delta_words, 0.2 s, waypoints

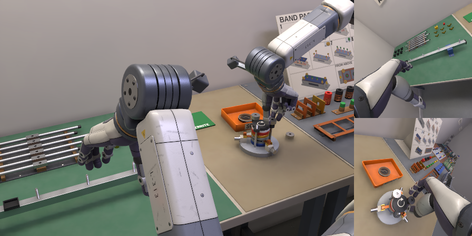R 261 569 973, -1 100 0, 66 1 75, 28, tips 15 25 125, 24 68 126, 6 68 125, -10 40 65, -22 39 59. L -92 424 545, 0 100 0, 72 0 -70, 96, tips 15 12 123, 21 -106 124, 4 -106 125, -13 -107 122, -28 -104 102. Base. Camera 665, 0 50 86, 100 1 0

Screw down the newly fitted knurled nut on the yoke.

R right 0 ccw 53 close 1t500501499i500499500m500500500r500500500 L right 0 B500500500
